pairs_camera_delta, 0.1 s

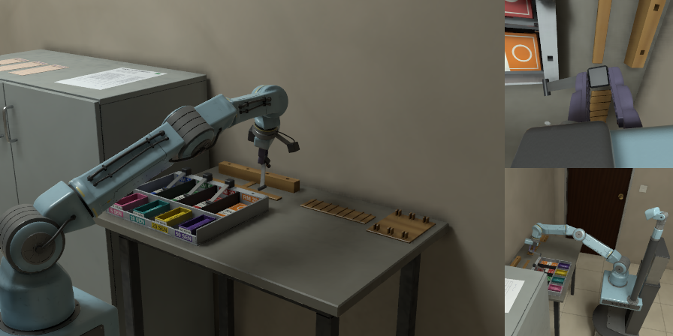R 27 -27 1894, -9 77 63, 34 -57 74, 20. Base. Camera 724, -1 -95 -32

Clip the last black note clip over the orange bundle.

position x=-5 y=+5 z=-9 rotation rx=+1.5 ry=+0.0 rz=+9.4 grip=-20 | base forward=+0 left=+0 turn_left=+0.0
